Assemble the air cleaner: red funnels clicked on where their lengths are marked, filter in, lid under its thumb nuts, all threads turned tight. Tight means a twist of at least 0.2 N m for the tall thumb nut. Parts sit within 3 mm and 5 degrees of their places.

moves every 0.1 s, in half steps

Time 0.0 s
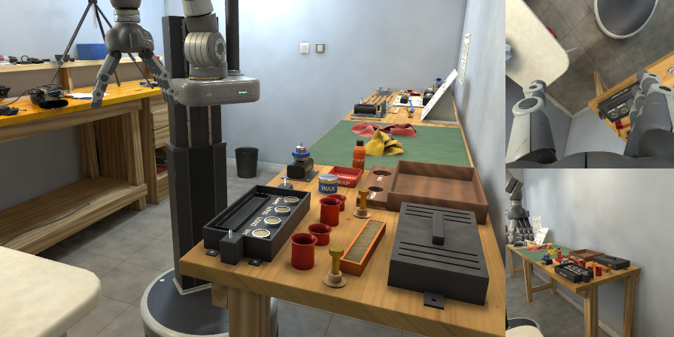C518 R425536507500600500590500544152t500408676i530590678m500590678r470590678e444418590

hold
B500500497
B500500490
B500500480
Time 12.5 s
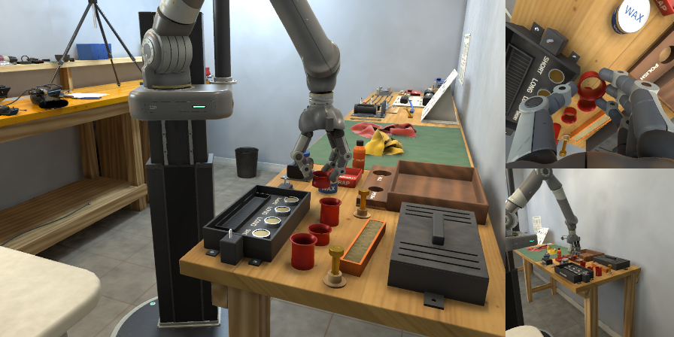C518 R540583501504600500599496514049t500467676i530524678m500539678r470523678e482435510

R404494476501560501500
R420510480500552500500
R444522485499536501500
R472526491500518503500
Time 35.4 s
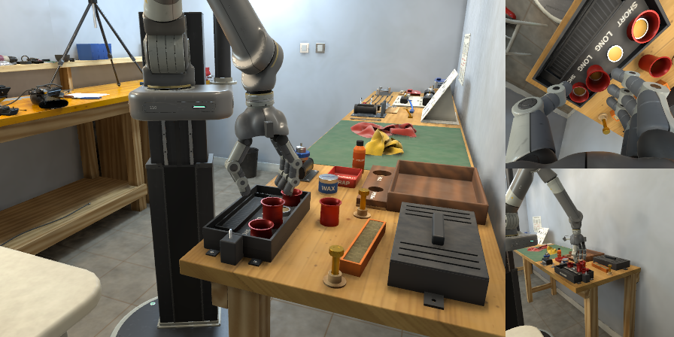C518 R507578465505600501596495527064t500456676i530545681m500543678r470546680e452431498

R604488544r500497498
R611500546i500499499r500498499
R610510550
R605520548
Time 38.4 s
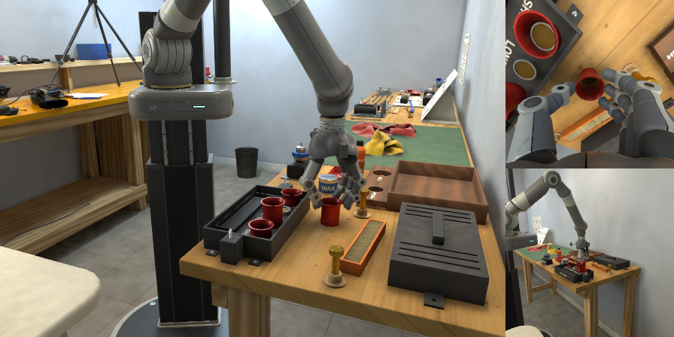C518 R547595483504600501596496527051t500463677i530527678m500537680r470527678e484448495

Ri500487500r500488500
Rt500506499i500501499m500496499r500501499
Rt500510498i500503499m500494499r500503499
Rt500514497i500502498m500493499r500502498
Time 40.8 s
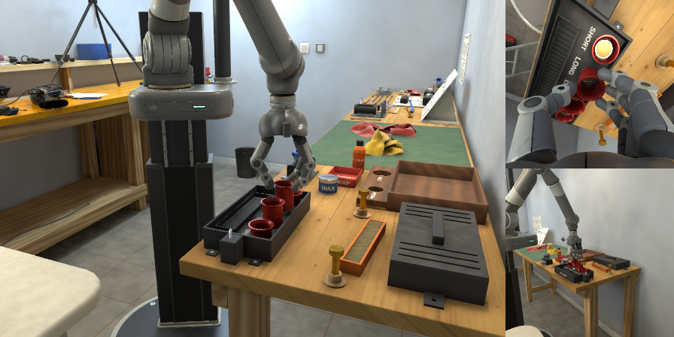C518 R517583481503600500600497506050t500465676i530522677m500538679r470523677e464431502

hold
R496506501499500499500
R494512503
R497514503499500499500
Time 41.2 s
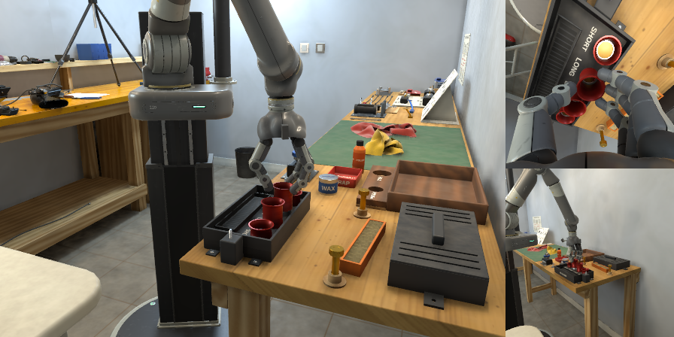C518 R517584482504600499600496506050t500465676i530522677m500538679r470523677e465432502

R499514501
R499512501
R500510500
hold
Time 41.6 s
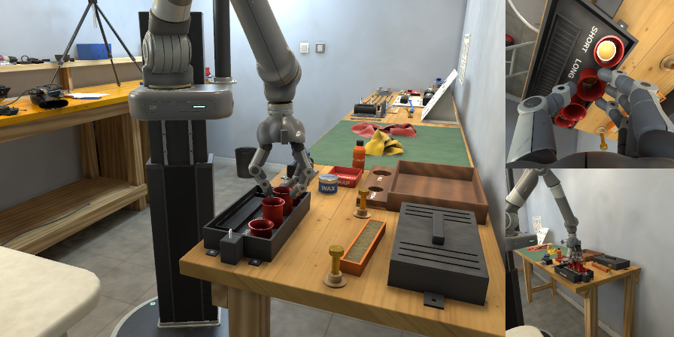C518 R517587482504600499600496507050t500465676i530522677m500538679r470523677e467433501

R500502500
R500500500
hold
Rt500507499m500492499r500498500
Rt500502500i500499500m500497500r500499500
Rt500499500i500501500m500501500r500501500
Rt500498500i500502500m500502500r500502500
R500498500t500497500i500504500m500503500r500504500
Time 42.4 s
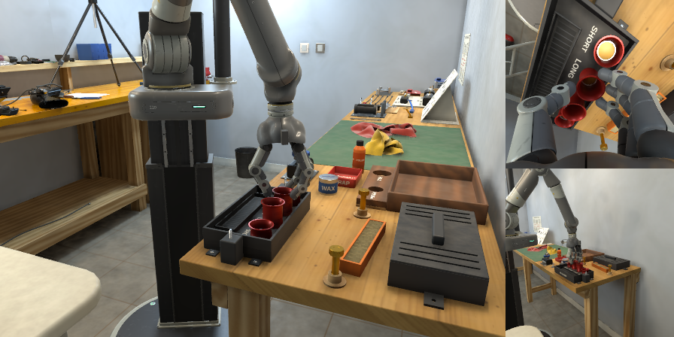C518 R517587482504600499600496507053t500463676i530523677m500540679r470524677e467433501

R494488500t500496500i500505500m500504500r500505500
R486476500501504499500t500490500i500517501m500508500r500516501
R466474499503508500500t500492500i500516501m500505500r500515501
R449480499501510501500t500496500i500513500m500500499r500512500
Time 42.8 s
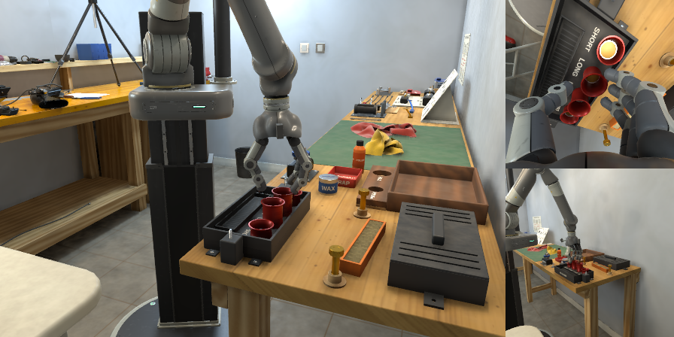C518 R513583482504600500600496504067t500456676i530536678m500546679r470537678e462430503

R458496499501508501500i500506500m500497499r500506500
R476510501
R490520498
R499522499
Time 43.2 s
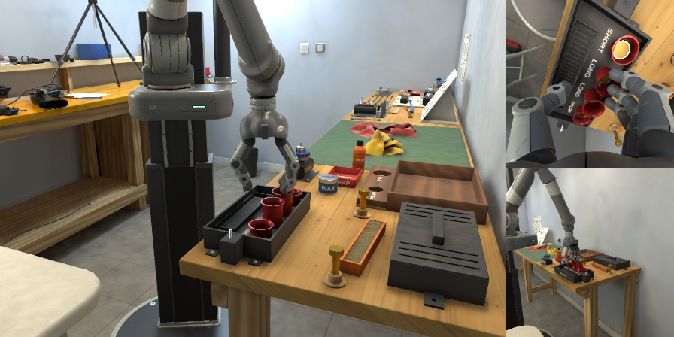C518 R507584481504600500600496500065t500455676i530542678m500543678r470542678e460429503

R500522500
R497528500
R497532500501502504500i500503502
R497536500r500503502
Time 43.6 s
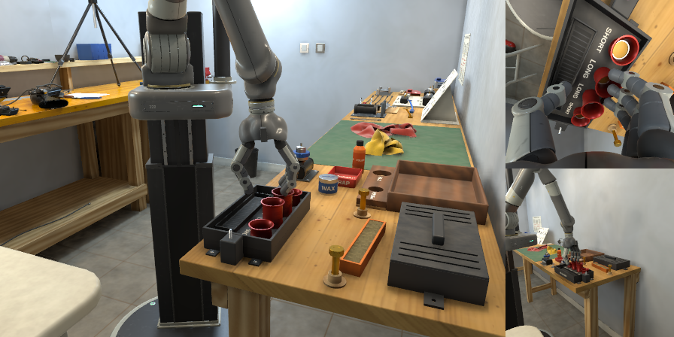C518 R507585481507600499600493500065t500455676i530540676m500543678r470540676e460430502

Ri500504503r500504503
Ri500505504r500505504
Ri500506504r500506504
R497534500i500506505
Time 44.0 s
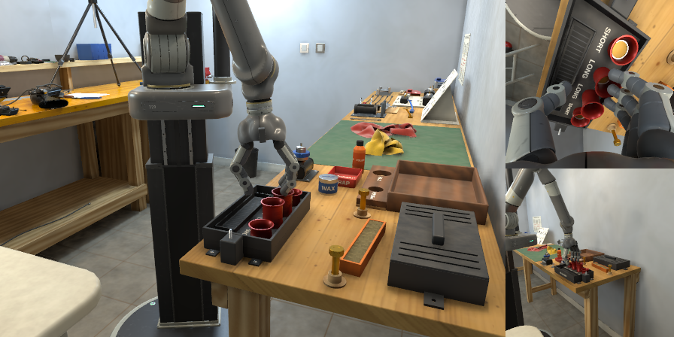C518 R507586481509600499600491500065t500455676i530540676m500543678r470540676e458430502

R497532500t500496500i500511505m500504500r500511504
R497518500t500488500i500522504m500512500r500522503
R501502499t500486500i500527503m500514500r500527502
R517478489501504513500i500528501r500528501
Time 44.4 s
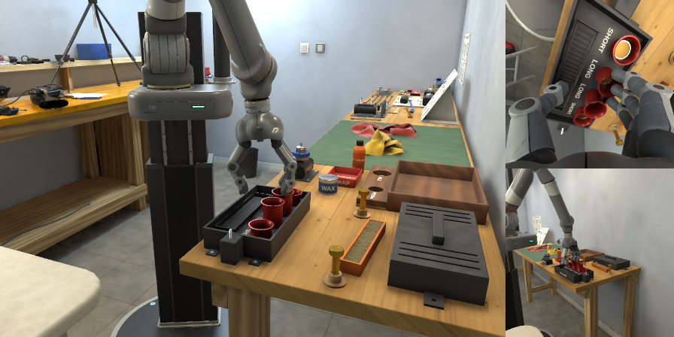C518 R506585481508600500600492499083t500446676i530553680m500553678r470555680e457430502

R529454475500508508500i500520499r500511499
R543450453499516504500i500498499r500495499
R559466429500524500500i500489499r500490499
R575486413500528500500r500492499
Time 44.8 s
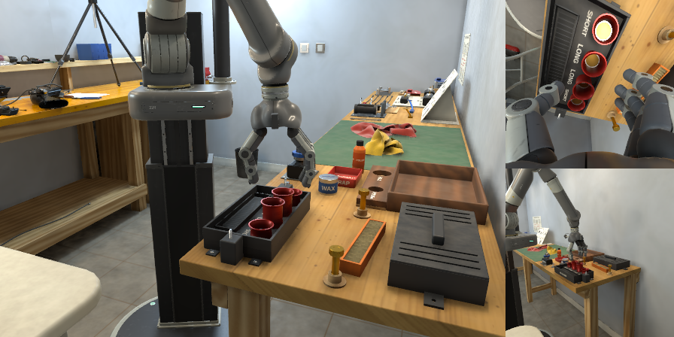C518 R515576471505600499599495488093t500441676i530564679m500557678r470562679e459430503

R582498406499530499500i500494499
R579506409499530496500
R576516409499528496500
R575532411497528497500
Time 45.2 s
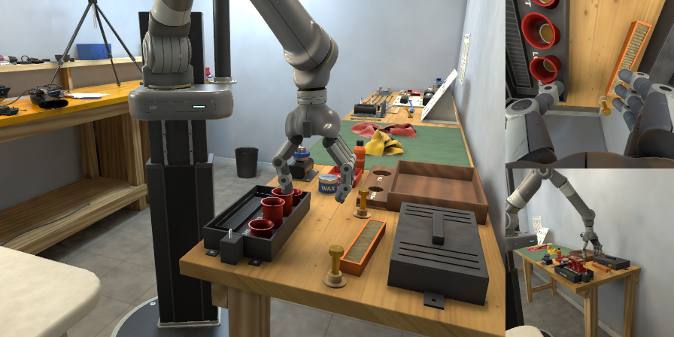C518 R533577451506600499594494466094t500440676i530558678m500557678r470558678e469441493

R571550418497526497500
R552564439497520497500
R532572458496512496500
R516560479496506496500
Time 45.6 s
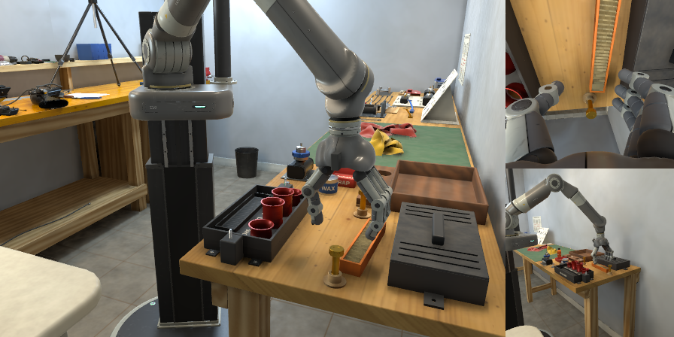C518 R546590437507600497587493451094t500440676i530558678m500557678r470558678e480457484

R504542493
R499526499
R499516499
hold
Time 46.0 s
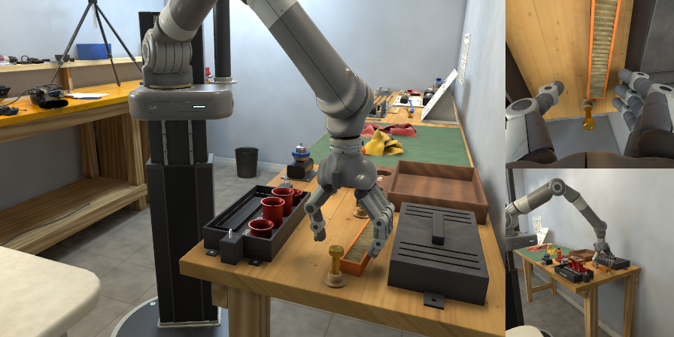C518 R546597436508600496586491451094t500440676i530558678m500557678r470558678e482462482

R499504501
hold
hold
hold
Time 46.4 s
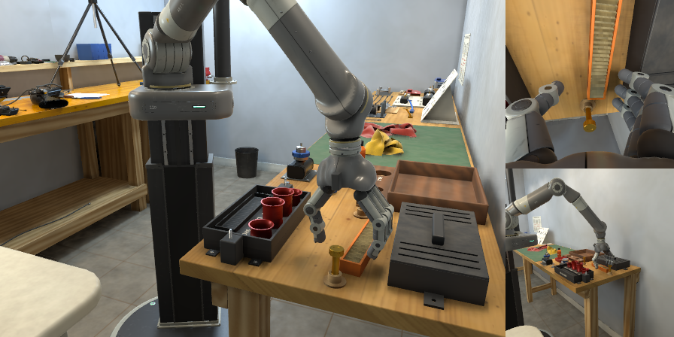C518 R546598436508600496587491451094t500440676i530558678m500557678r470558678e482462482

R501500496t500506500i500495500m500495500r500495500
R506498494t500508500
R506500494t500502500i500495500m500495500r500495500
R504502499t500501500i500495500m500495500r500495500
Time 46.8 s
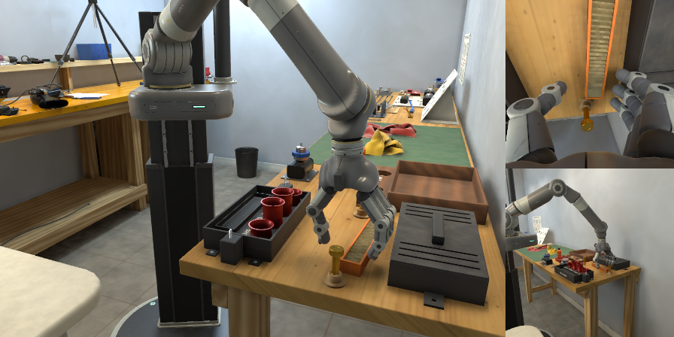C518 R547598435508600496587491451084t500445676i530553678m500553678r470553678e483462482

Ri500499500m500499500r500499500
Rt500505500i500498500m500498500r500498500
Rt500501500
Rt500504500i500497500m500497500r500497500
Rt500501500i500499500m500499500r500499500
R500506500t500505499i500498500m500498500r500498500
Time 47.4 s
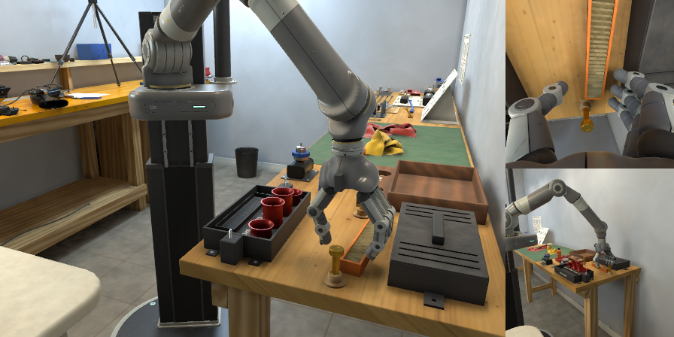C518 R547598435508600496587491451078t500448676i530550678m500549678r470550678e483463482

R500516500500502500500t500500499i500499500m500501500r500500501
R500524500i500499500r500500501
R500526500t500498500i500501500r500501500
R497516500r500500499
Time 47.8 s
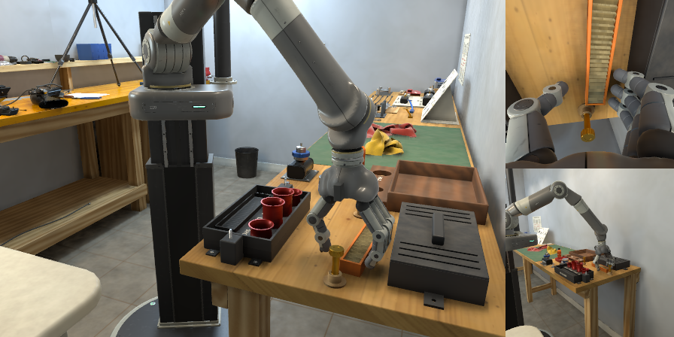C518 R547602435508600496586491450078t500449675i530549678m500550678r470550679e484466481

R499504499
hold
hold
Rt500504500i500496500m500496500r500496500
Rt500512500i500488500m500488500r500488500
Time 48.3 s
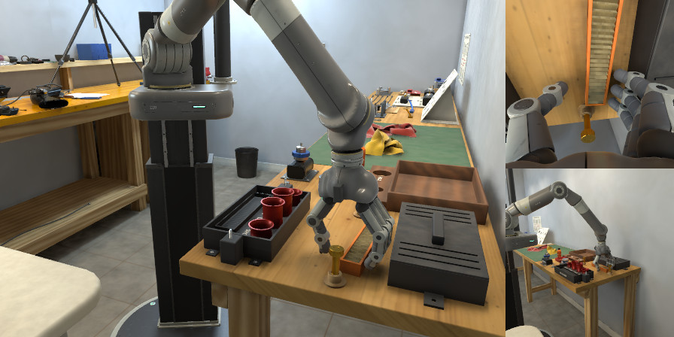C518 R547603435508600496586491450078t500448676i530549678m500549678r470549678e484466481

Rt500512500i500488500m500488500r500488500
Rt500512500i500488500m500488500r500488500
Rt500512500i500488500m500488500r500488500
Rt500512500i500488500m500488500r500489500
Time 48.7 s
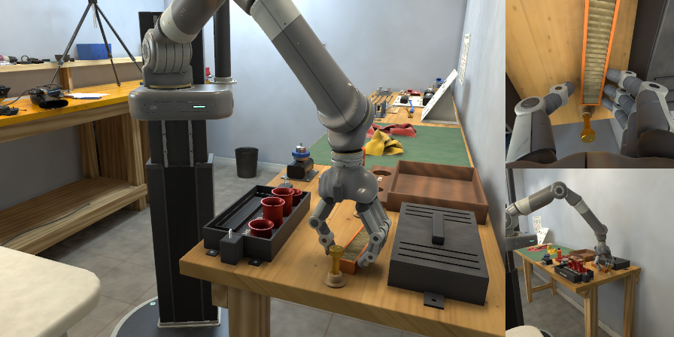C518 R547603435508600496586491450049t500462676i530535678m500535678r470534678e484466481

Rt500511500i500490500m500494500r500490500
Rt500502500i500499500m500499500r500501500
Rt500504499i500498499m500499499r500501500
Rt500508497i500496498m500496498r500499499
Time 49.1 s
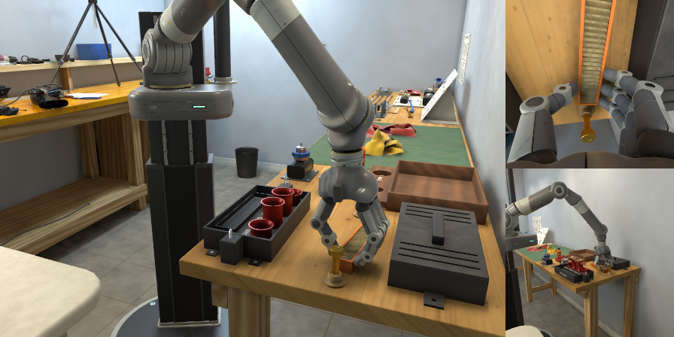C518 R547603435508600496586491450039t500467676i530531678m500530678r470529678e484466481

R500498500r500497499
R499484501t500510497i500493498m500494499r500495499
R497466503500502500500t500509498
R494444508500510500500m500494499
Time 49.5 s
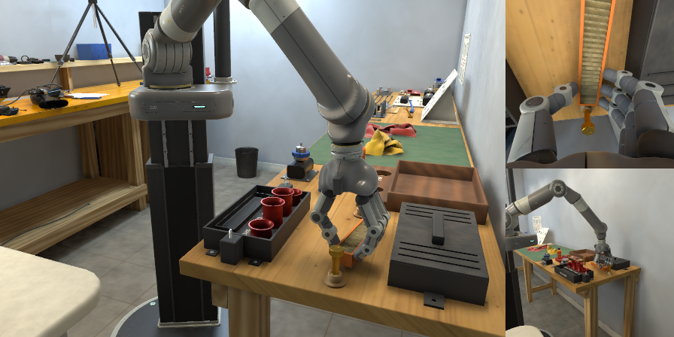C518 R547598435508600495585491448038t500468676i530530678m500529678r470528678e483463482

R488430517501520501500
R483430525501532501500
R478440532500542500500
R475454535500548500500
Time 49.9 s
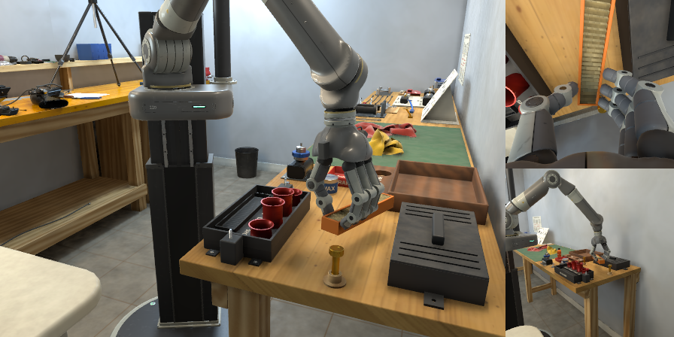C518 R543584441506600493568491428038t500468676i530530678m500529678r470528678e481450490

R474464536501550501500
R473472538503552500500
R473478538501552499500
R471482539501552501500
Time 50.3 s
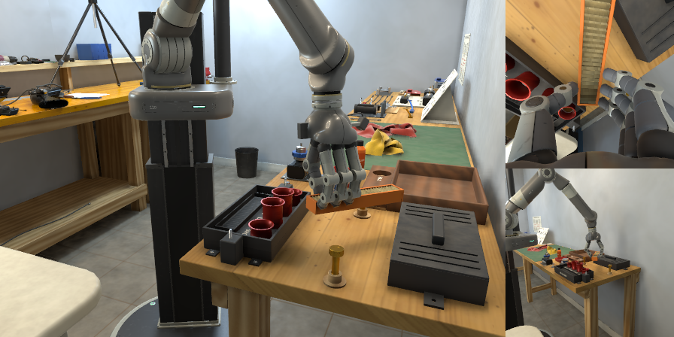C518 R537578449504600492534491406038t500468676i530530678m500529678r470528678e481441500

R471486539501552501500
R473490538500552500500
R473492538500552500500
R473492538501552501500
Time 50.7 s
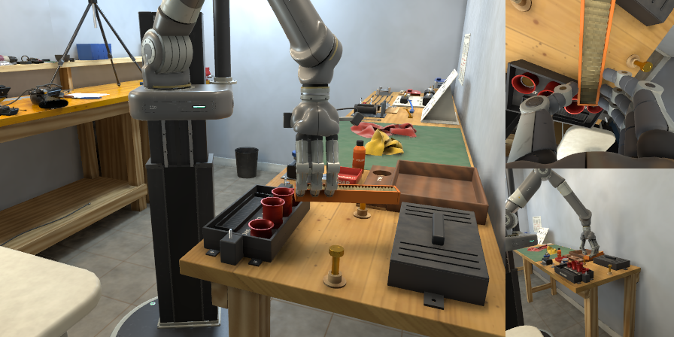C518 R530576458500600491494491401038t500468676i530530678m500529678r470528678e482435510

R473494538501552501500
R473496538500552500500
R473498538500552500500
R473498538501552501500
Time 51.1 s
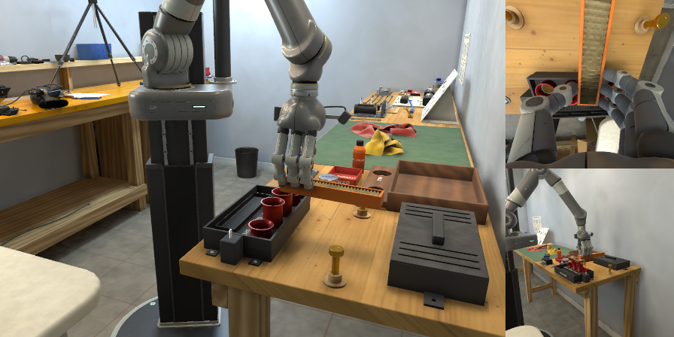C518 R524575466496600492455491411038t500468676i530530678m500529678r470528678e482431518

R473500538501552501500e498488524
R473500538500552500500
R473500538500552500500
R473498541500552500500
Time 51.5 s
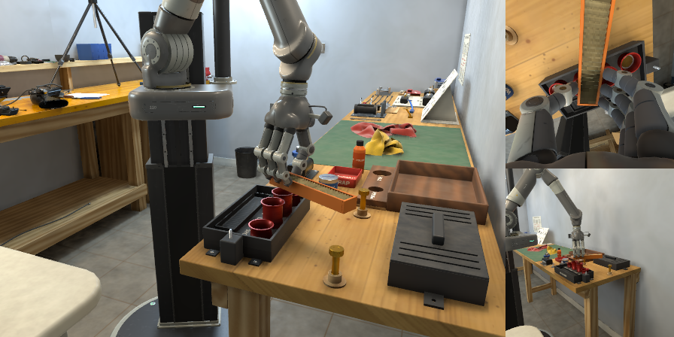C518 R518575475494600495423492437038t500468676i530530678m500529678r470528678e482428523

R471500539500552500500
R471500536500552500500
R471500536501554501500
R473500538501554501500
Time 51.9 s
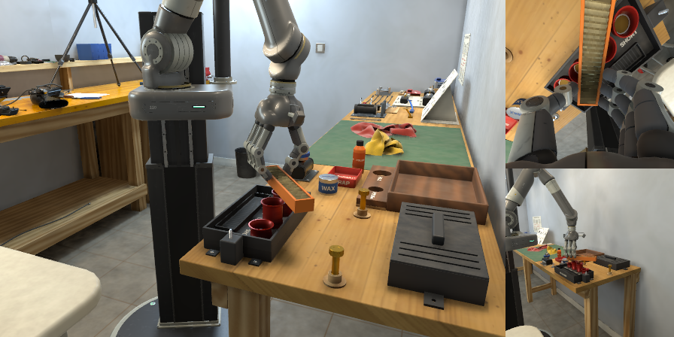C518 R511575484492600498404492474038t500468676i530530678m500529678r470528678e481426529

R473498538500552500500
R471498539500552500500
R471502539500552503500
R473514535500550503500
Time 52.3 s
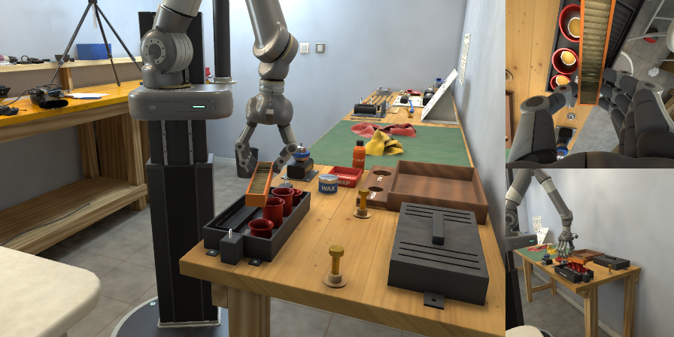C518 R505575492491600501401491514038t500468676i530530678m500529678r470528678e479424534

R474528534500546500500
R478544527500538500500
R486556520500526500500
R493552510500514500500
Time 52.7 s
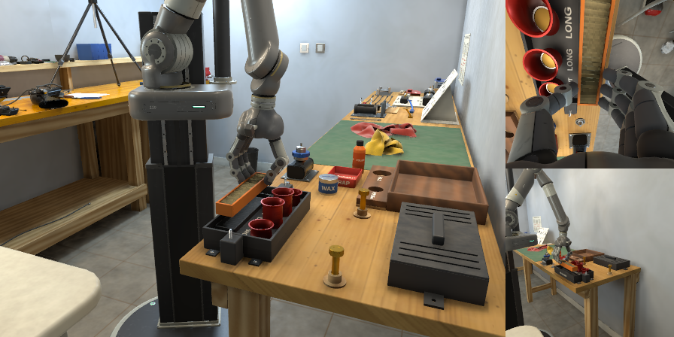C518 R501586498492600504408491539038t500468676i530530678m500529678r470528678e485427533

R497538503
R499522501
R499510501
R500504500500500500500
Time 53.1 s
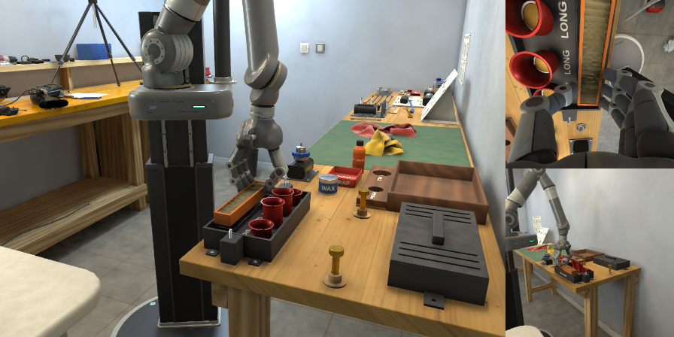C518 R501591498492600504409491540038t500468676i530530678m500529678r470528678e489430529

hold
hold
hold
R501504501497496500500
R501508501497492500500
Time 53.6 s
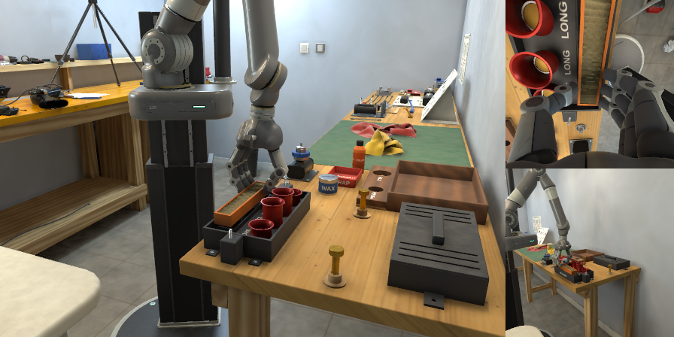C518 R501591498492600503408491539038t500468676i530530678m500529678r470528678e489431529

R499510501499494501500
R497510500
R500510500
R500508500
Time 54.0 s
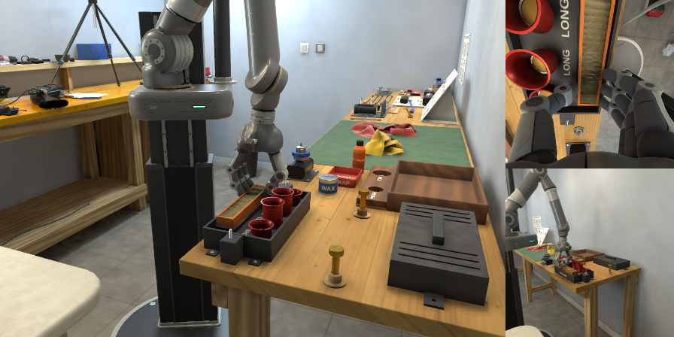C518 R501594498491600502407491536038t500468676i530530678m500529678r470528678e491432528

hold
hold
Rt500505499i500497500m500497500r500499500
R500502500t500501500i500500501m500500501r500500501
Rt500499500i500502500m500502500r500502500
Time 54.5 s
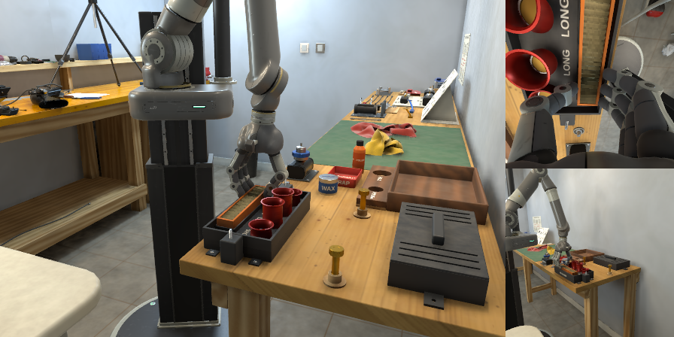C518 R501594498491600503407491536039t500467676i530530678m500529678r470528678e491433528

Rt500497500i500503500m500503500r500503500
Rt500496500i500504500m500504500r500504500
Ri500504500m500504500r500504500
Ri500504500m500504500r500504500
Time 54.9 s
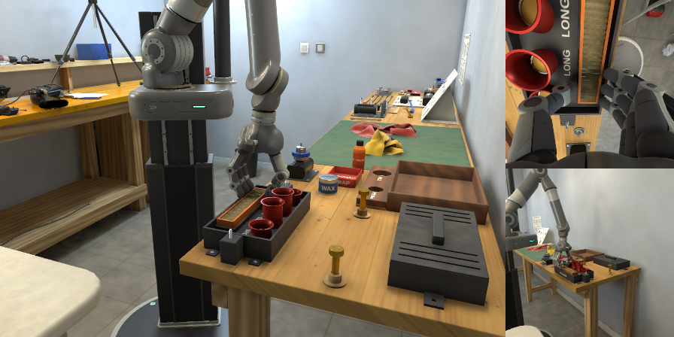C518 R501594498491600502407491536045t500464676i530533678m500532678r470531677e492433528

Ri500503500m500504500r500504500
Ri500503500
hold
Ri500500499
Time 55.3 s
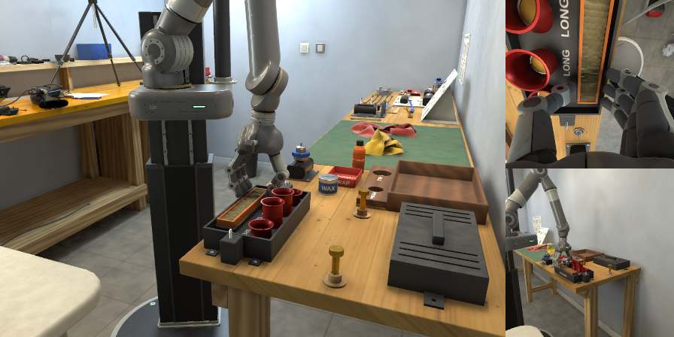C518 R501594498491600502407491536049t500463676i530537678m500535678r470534677e492433528

Ri500499500
hold
Rr500501501
hold
R500494500
R500482500e494480494
R499466499e497466491
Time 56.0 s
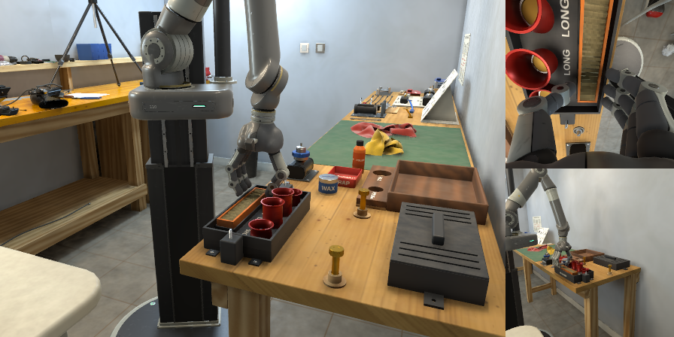C518 R501592498491600502407491536049t500463676i530536678m500536678r470536678e491431528

R499458499e501458496
R500462500e503462497
R501474501e503474497
Re501490499
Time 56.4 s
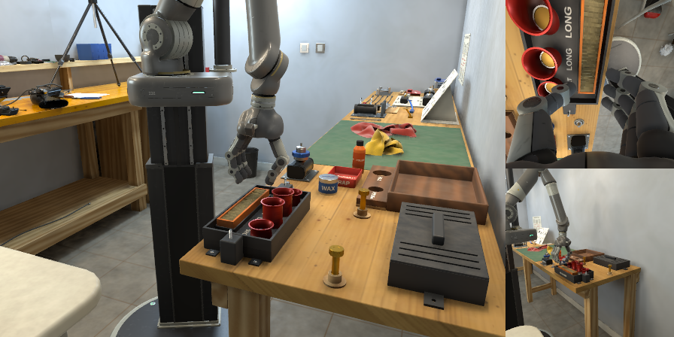C518 R501584498491600502407491536049t500463676i530536678m500536678r470536678e491423527

hold
hold
hold
hold
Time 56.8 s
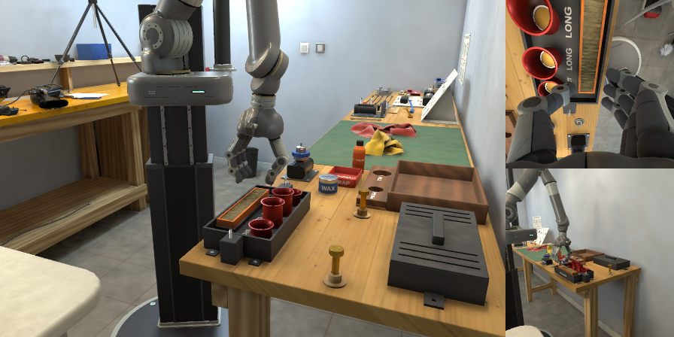C518 R501584498491600502407491536049t500463676i530536678m500536678r470536678e491423527

R499498499
R500486500e500486500
R500470500e500470500
R500460500e500462500
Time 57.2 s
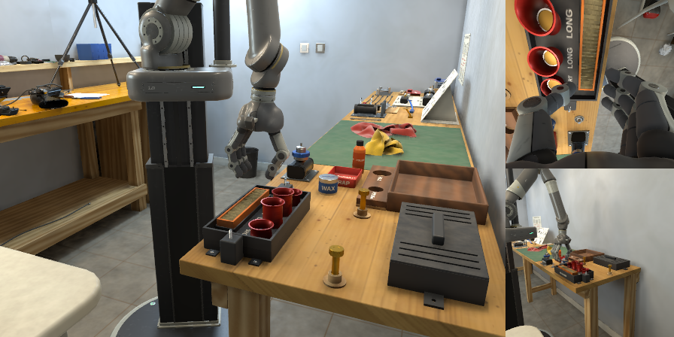C518 R501579498491600502407491536049t500463676i530536678m500536678r470536678e491419527

R500462500e501462499
R500472500e503472497
Re501488499
hold
